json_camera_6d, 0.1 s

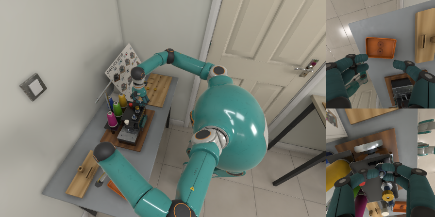R -146 -29 1035, -5 66 75, 90 35 -25, 5, tips 0 -12 128, 12 10 130, -12 10 130. L -205 303 720, -5 66 75, -87 -40 30, 50, tips 0 34 131, 12 -33 132, -12 -33 132. Base. Camera 918, 4 -66 -75
{"right": {"position": [-0.146, -0.029, 1.035], "rotation": [0.426, -0.665, 0.614, 0.903, 0.350, -0.248], "gripper": 0.005, "thumb": [0.000, -0.012, 0.128], "index": [0.012, 0.010, 0.130], "middle": [-0.012, 0.010, 0.130]}, "left": {"position": [-0.205, 0.303, 0.720], "rotation": [-0.499, 0.631, -0.594, -0.866, -0.400, 0.302], "gripper": 0.050, "thumb": [0.000, 0.034, 0.131], "index": [0.012, -0.033, 0.132], "middle": [-0.012, -0.033, 0.132]}, "base": [0.000, 0.000, 0.000]}

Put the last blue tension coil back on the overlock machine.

{"right": {"position": [-0.146, -0.029, 1.036], "rotation": [0.426, -0.665, 0.613, 0.903, 0.350, -0.249], "gripper": 0.004, "thumb": [0.000, -0.012, 0.128], "index": [0.012, 0.010, 0.130], "middle": [-0.012, 0.010, 0.130]}, "left": {"position": [-0.205, 0.303, 0.720], "rotation": [-0.498, 0.631, -0.594, -0.866, -0.399, 0.302], "gripper": 0.049, "thumb": [0.000, 0.034, 0.131], "index": [0.012, -0.033, 0.131], "middle": [-0.012, -0.032, 0.131]}, "base": [0.000, 0.000, 0.000]}
